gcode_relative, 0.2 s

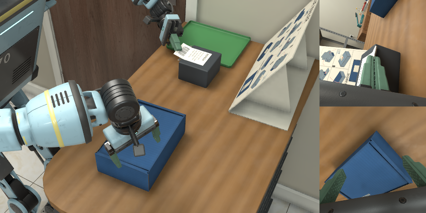R 600 -121 144, 3 24 -97, -50 -84 -22, 105. L 477 399 85, 66 -72 -18, -26 1 -97, 0. Base. Camera 955 -708 923, -33 66 -68, 90 44 0

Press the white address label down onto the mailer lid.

T2 G91 G1 X-5.8 Y0.3 Z15.8 A0.0 B0.0 C0.0 S0.2
